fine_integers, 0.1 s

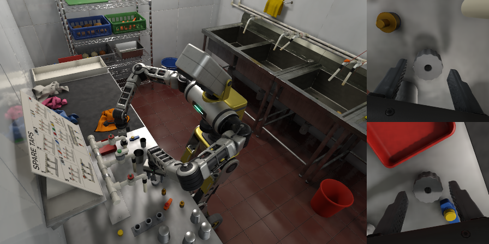R 417 -304 41, 0 0 -100, -25 -97 0, 60. L 364 36 41, 0 0 -100, 71 -70 0, 60. Base. Camera 643 662 1095, -41 -61 -68, -86 51 7
41731,-30420,4090,-31159,3946,-24,6010,36358,3564,4120,-28990,-12104,2,6003,0,0,0

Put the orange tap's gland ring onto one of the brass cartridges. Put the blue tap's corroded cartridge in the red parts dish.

41731,-30419,8490,-31159,3946,-24,2610,36358,3564,8920,-29042,-11977,2,4003,0,1,0
